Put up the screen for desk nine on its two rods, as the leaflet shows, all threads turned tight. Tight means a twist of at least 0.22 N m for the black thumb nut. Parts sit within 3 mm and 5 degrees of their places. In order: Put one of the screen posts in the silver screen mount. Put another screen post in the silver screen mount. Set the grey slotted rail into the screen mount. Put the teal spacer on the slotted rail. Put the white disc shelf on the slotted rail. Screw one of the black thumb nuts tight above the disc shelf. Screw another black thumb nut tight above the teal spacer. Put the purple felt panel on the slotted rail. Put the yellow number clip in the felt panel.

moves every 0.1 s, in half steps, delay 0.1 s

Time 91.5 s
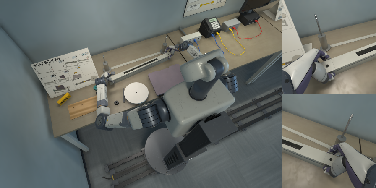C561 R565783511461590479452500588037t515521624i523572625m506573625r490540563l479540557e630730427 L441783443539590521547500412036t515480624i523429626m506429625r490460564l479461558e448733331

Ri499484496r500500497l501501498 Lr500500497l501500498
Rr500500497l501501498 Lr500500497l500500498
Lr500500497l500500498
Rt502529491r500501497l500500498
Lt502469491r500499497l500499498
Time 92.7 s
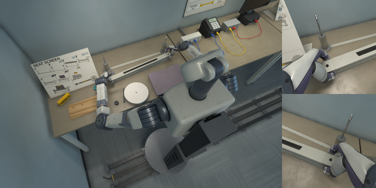C561 R565783511461590479452500588036t515520624i524571625m507572625r490541557l478542551e630730427 L440783444539590521547500412036t515480624i524429625m507429625r490458556l478459551e448733331

R500478500 L500476500
R500464500 L498464501501500502500
R500450500 L496448502
R503436501500502500500 L497436508500502500500
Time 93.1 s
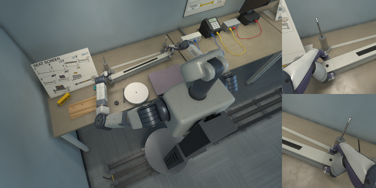C561 R565779511461590479452500588036t515520624i524571625m507572625r490543556l478542551e632730427 L440779444539590521548500412036t515480624i524429625m507429625r490457556l478459551e447732331

R503420505500504500500 L495422518500504500500
R503412510500504500500 L493412526500504500500
R501404515500504500500 L488404535500504500500
R498400519500504500500 L485400543502506499500
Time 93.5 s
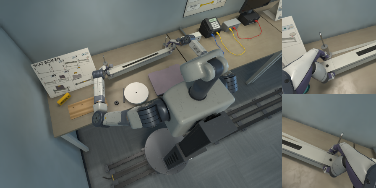C561 R565764512461590480455500589036t515520624i524571625m507572625r490543556l478542551e636726429 L439764448539590520546500411036t515480624i524429625m507429625r490457556l478459551e444727334

R493400528500504500500 L480400550502506499500
R489406537500504500500 L478406555500506500500
R482414546498504501500 L473414564
R480422554500504500500 L469422573500504500500
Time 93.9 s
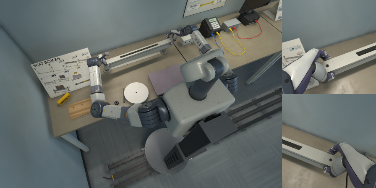C561 R563744518460590481458500591036t515520624i524571625m507572625r490543556l478542551e633717435 L435744458540590518542500409036t515480624i524429625m507429625r490457556l478459551e442718348

R480442554 L470440570500504500500
R480458550500502500500 L471456565
R485476538500504500500 L480478550501502502500
R491492527 L485494534
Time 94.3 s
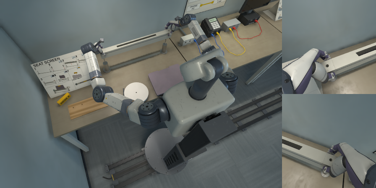C561 R559731530460590481460501592036t515520624i524571625m507572625r490543556l478542551e621705443 L429731473541590517540499408036t515480624i524429625m507429625r490457556l478459551e447705367

R495506513 L494506514
R499510503 L497510504
R501506497 L499508498
hold
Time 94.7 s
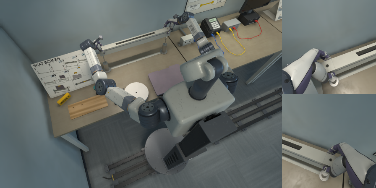C561 R557732534460590482461501592036t515520624i524571625m507572625r490543556l478542551e616701444 L427732478540590517539499408036t515480624i524429625m507429625r490457556l478459551e450701373

hold
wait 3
R503496496
L500494496
hold
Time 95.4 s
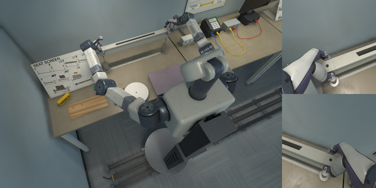C561 R557733534460590482461500592036t515520624i524571625m507572625r490543556l478542551e616702444 L427733478540590517540500408036t515480624i524429625m507429625r490457556l478459551e450701373

hold
hold
L499500498
R501500497 L497504499
R501502497 L497506499502502499500
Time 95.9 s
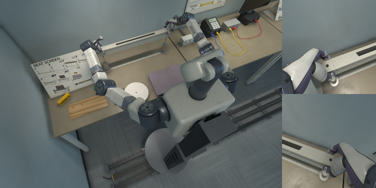C561 R557733534460590482461500592036t515520624i524571625m507572625r490543556l478542551e616702444 L427733478540590517539500408036t515480624i524429625m507429625r490457556l478459551e450702373

R501504497 L499506498
R503504496 L499508498
R503506496 L499508498
R502508499 L502506499
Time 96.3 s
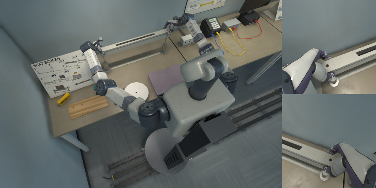C561 R557734533460590482461501592036t515520624i524571625m507572625r490543556l478542551e616703444 L427735478541590517539500408036t515480624i524429625m507429625r490457556l478459551e450702374

R502508499 L501506497500500500500
R502506499 L499508498
R501506497 L499508498
R501506497 L501506497
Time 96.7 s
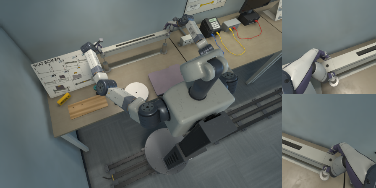C561 R557737533460590482461500592036t515520624i524571625m507572625r490543556l478542551e616704444 L427737478541590517539500408036t515480624i524429625m507429625r490457556l478459551e451703374

R501506497 L501506497
R502506499 L499508498
R502508499 L499508498
R502508499 L501508497
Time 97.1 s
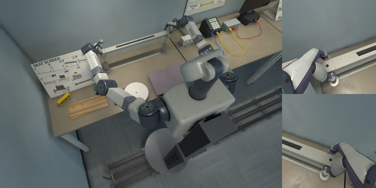C561 R557739533460590482461500592036t515520624i524571625m507572625r490543556l478542551e616705443 L427740478541590517539500408036t515480624i524429625m507429625r490457556l478459551e451703374

R501506497 L501504497
hold
hold
hold
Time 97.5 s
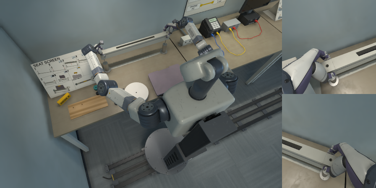C561 R557741533460590482461500592036t515520624i524571625m507572625r490543556l478542551e615705443 L427742478541590517539500408036t515480624i524429625m507429625r490457556l478459551e452704374

R504496498
R502500499 L499500498
R502510499 L499510498
R501524497 L499524498
R503544496 L501546497
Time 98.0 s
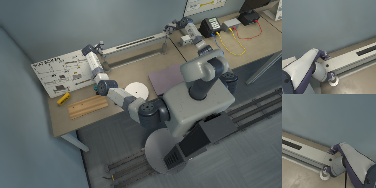C561 R557743533459590482461500592036t515520624i524571625m507572625r490543556l478542551e615706443 L427744478541590517539500408036t515480624i524429625m507429625r490457556l478459551e452704374

R502558499 L501558497
R502560499 L499560498
R501550497 L499548498
R501530497 L501530497
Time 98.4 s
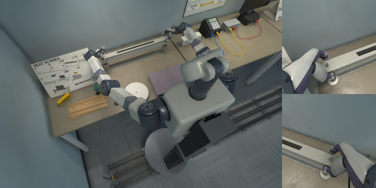C561 R557756533459590482461501592036t515520624i524571625m507572625r490543556l478542551e612708442 L427756478541590517539499408036t515480624i524429625m507429625r490457556l478459551e455707376

R501510497 L499512498
R502500499
hold
R500498500499500498500 L499502498t503469490
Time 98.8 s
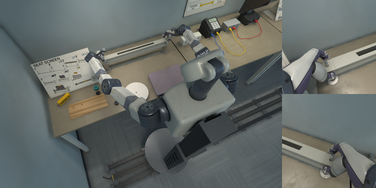C561 R557759533459590483461500592036t515520624i524571625m507572625r490543556l478542551e611709442 L427759478541590517539500408036t515480624i524429625m507429625r490457556l478459551e457706378

hold
hold
L500496500
hold
hold
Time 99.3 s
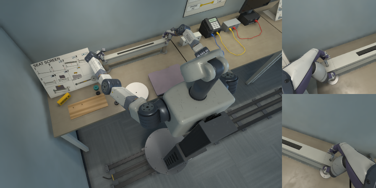C561 R557759533460590482461501592036t515520624i524571625m507572625r490543556l478542551e610709442 L427759478541590517539500408036t515480624i524429625m507429625r490457556l478459551e457706378

hold
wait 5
R502500499t501518496i499491498m500491497 L500498500t502481496i499509498m499509498
Rt500503500i500498500m500498500 Lt500497500i500502500m500502500
R501500497500500500500t500498500i500502500m500502500 Lt500502500i500498500m500498500
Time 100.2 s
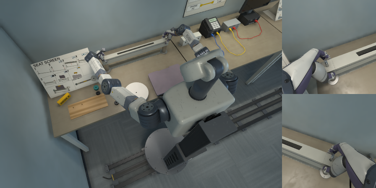C561 R557759533460590482461501592037t515520624i524571625m507572625r490543556l478542551e611709442 L427759478541590517539500408036t515480624i524429625m507428625r490457556l478459551e457706378

Rt500497500i500504500m500504500 Lt500503500i500496500m500496500
Rt500495500i500506500m500506500r500499501l500499501 Lt500505500i500494500m500494500r500501501l500501501
R500500500i500506500m500506500r500499502 Lm500495500r500501502l501502503
Rt500498500i500503500m500503500r500498506l500499504 L499502498t500502500m500498500r500502506l501502505
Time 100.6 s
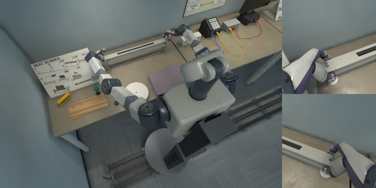C561 R557759533460590482461501592044t515516624i524576625m507576625r490543556l478541551e611709441 L427759479541590517539500408044t515484624i524424626m507424626r490457556l478459551e457706378

Rt500501500r500499504 Lt500499500i499499500r500501504l500501504
R500496500t500495500i500505500m500505500r500499507l501499506 L499500498t500505500i499494500m500494500r500503504
R498490501 L499494498r500501505l500500502
R500478500r500499504l500500503 L499482498
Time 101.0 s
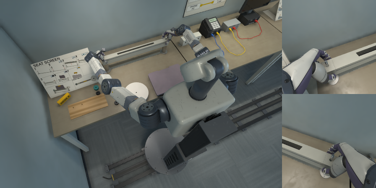C561 R557759533460590482461501592051t515514625i524580625m507580625r490541562l478540555e611709442 L427759478541590517539500408050t515486625i524421626m507421626r490459561l478461556e457706378

R499460498i500502500l500500502 L502464499r500499503l501500502
R499448498 L502448499
R500438500 L500438500r500500501l500500502
R501438502 L498438501
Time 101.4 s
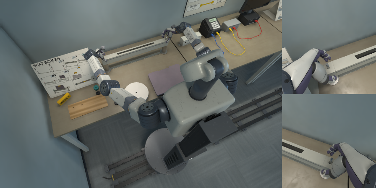C561 R557751533460590482461501592060t515509625i524584625m507584625r490540566l478539559e613708442 L427752478541590517539500408060t515491625i524416626m507416626r490460565l479461558e454707375

R500452500 L500450500l500500501
R500468500 L500468500
R500484500 L500484500
hold
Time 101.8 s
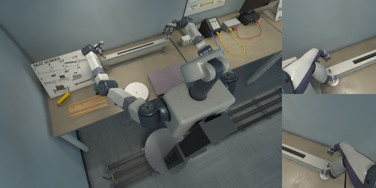C561 R557741533460590482461501592060t515509625i524584625m507584625r490540566l478539559e615706443 L427741478541590517539500408060t515491625i524416626m507416626r490460566l478461559e452704374

hold
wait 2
R500502500 L501500502
R499504503 L502502504
hold
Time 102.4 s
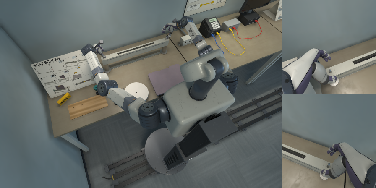C561 R557740533460590482461501592060t515509625i524584625m507584625r490540566l478539559e615706443 L427741478541590517539500408060t515491625i524416626m507416626r490460566l478461559e452704374

hold
R500498500
hold
Li500499500
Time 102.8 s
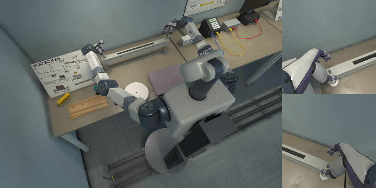C561 R557740533460590482461501592060t515509625i524584625m507584625r490540566l478539559e615705443 L427741479541590517539500408060t515491625i524416626m507416626r490460566l478461559e452704375

Lt500504500i499494500m499509496
Lt500511500i496487500m498524485
Lt500517500i494485500m499537463
Lt500517499i494488499m500529457
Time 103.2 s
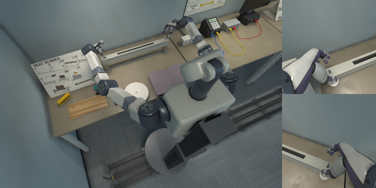C561 R557740533460590482461501592060t515509625i524584625m507584625r490540566l478539559e615705443 L427741479541590517539500408063t515498625i521406626m505434616r490460566l478461559e452704375

Li495491498m501514470
hold
Lm501501494
hold
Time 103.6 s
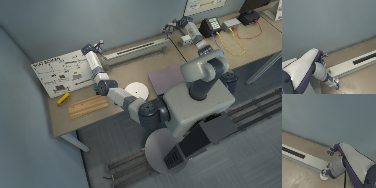C561 R557740533460590482461501592060t515509625i524584625m507584625r490540566l478539559e615705443 L427741478541590517539500408070t515512623i515396624m506456578r490460566l478461559e452704375

Lt501501500m500500497
L498502496500498500500t500486502i500511501
L497506488501494497500t500484501i500512501
L491516473503490496500i500513500
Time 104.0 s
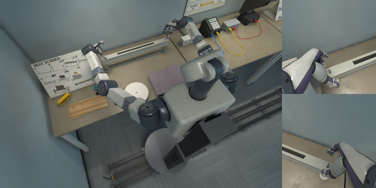C561 R557740533460590482461501592060t515509625i524584625m507584625r490540566l478539559e615705443 L427741478541590518540500408060t515504625i515403626m506456575r490460566l478461559e452704374

L484526452506482495500t500490500i500510500
L480538432509474491500t500496500i500505500
L482548413510466488500t501485500i501514500m500500498r500500498l501500499
L487556404511460486500t500497500i500503500m500500499r499500500l501500500
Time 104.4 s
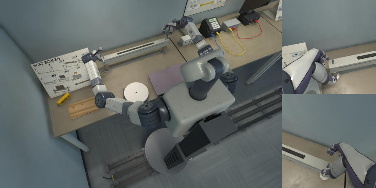C561 R557740533460590482461501592060t515509625i524584625m507584625r490540566l478539559e615705443 L423748467541586529554502416042t515492624i515415626m506456574r490460566l478461559e447716360

L490560401510458484500t501486499i501513499m500500498r500500498l500500499e489556367
L488560401509458482500t499504500i499496500m500500501r500500501l500500501
L480560403508458485500
L471560407506458490500
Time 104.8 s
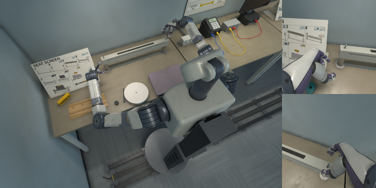C561 R557740533460590482461501592060t515509625i524584625m507584625r490540566l478539559e615705443 L420760446539579547577500437030t515484624i515422625m506456573r490460565l479461559e445729331

L459562406506458495500t500503500i500497500
L455556415505460497500
L457550425504464500500
L463544438504470500500
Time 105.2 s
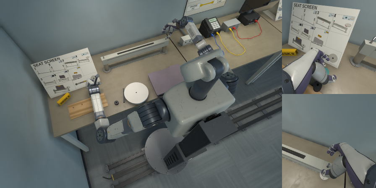C561 R557740533460590482461501592060t515509625i524584625m507584625r490540566l478539559e615705443 L411772427524576561593500463038t515489625i515417626m506456574r490460566l479461560e450736312

L473532453503478501500
L481522469502484499500
L491510486
hold
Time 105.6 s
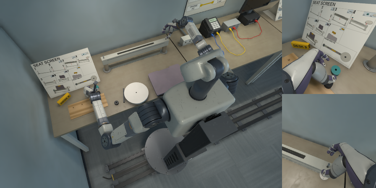C561 R557740533460590482461501592060t515509625i524584625m507584625r490540566l478539559e615705443 L405778419515574566597500477038t515489625i515417626m506456574r490460566l479461560e457741306

hold
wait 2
L501506506
L503514510
L504528518
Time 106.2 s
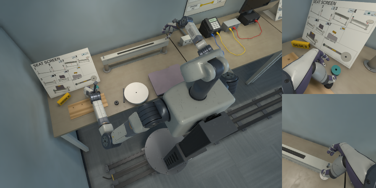C561 R557740533460590482461501592060t515509625i524584625m507584625r490540566l478539559e615705443 L406779419515574566597500477038t515489625i515417626m506456574r490460566l479461560e458742306

L505538524
L507542528498500501500
L506538526
L505532520
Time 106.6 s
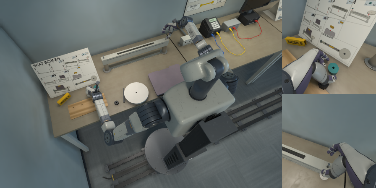C561 R557740533460590482461501592060t515509625i524584625m507584625r490540566l478539559e615705443 L407787424515574565597500477038t515489625i515417626m506456574r490460566l479461560e460744312

L504522513
L501510506
L501506502
hold
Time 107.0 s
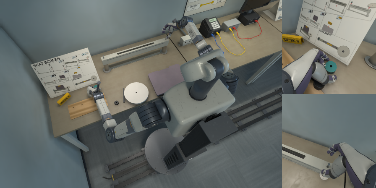C561 R557740533460590482461501592060t515509625i524584625m507584625r490540566l478539559e615705443 L407790427515574565597500477038t516490625i515417626m506456574r490460566l479461560e462746316

Lt499494500i500506500
Lt499488500i500512500
Lt499488500
Lt499489500i500512500
Lt499491500i500506500
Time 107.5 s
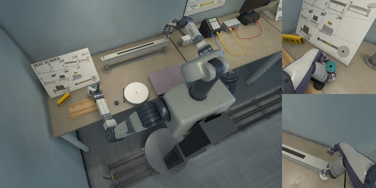C561 R557740533460590482461501592060t515509625i524584625m507584625r490540566l478539559e615705443 L407790427515574565597501477025t516481625i515425626m506456574r490460566l479461560e462746317

Lt499497499i500506499
Lt500486496i502517495m500500498r500500498l500500498
Lt501475492i504528491m500500497r500500497
Lt501471491i504529490m500500497l501500497
Lt501469491i503529490m500500497r500500497
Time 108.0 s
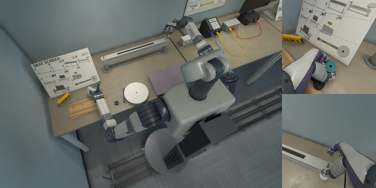C561 R557740533460590482461501592060t515509625i524584625m507584625r490540566l478539559e615705443 L407790427515574565597501477021t517479624i516429625m506456572r490460565l479461558e462746317

Lm500500497r500500497l501499497
Lm500500497r500500497
Lt502470490m500500497r500500497l500500498
L501504497m500500497r500500497l500500498
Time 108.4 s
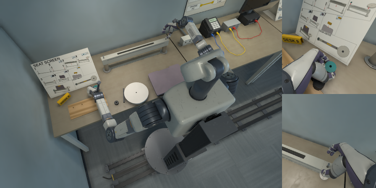C561 R557740533460590482461501592060t515509625i524584625m507584625r490540566l478539559e615705443 L407790427515574565597501477021t516479624i514430625m506456569r490460561l479460555e462746317

L501498497
L500488500i505529490m500500497r500499498l500499498
L501468506t501474492i505527491r500499498
L506450517t500482496i503518495m500499497l500499498
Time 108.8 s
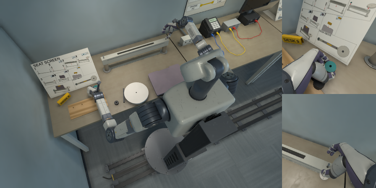C561 R557740533460590482461501592060t515509625i524584625m507584625r490540566l478539559e615705443 L407789427515575565597501477020t516478624i514429625m506456565r490460558l479460553e462746316

L512434534t500487497i503514497r499499499
L517424549502502499500l500499499e484490532
L523418566502504499500i502514497r500498499
L526420576500504500500t501484497i501516496
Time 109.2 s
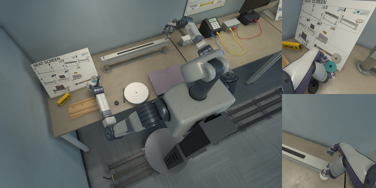C561 R557740533460590482461501592060t515509625i524584625m507584625r490540566l478539559e615705443 L410776434515574565597500477022t516479624i516429625m506455562r490459557l478459551e460745320

L529418584500504500500t501486498i501514497
L530418585502504499500
L529418584t501485497r499499500
L529418584500504500500
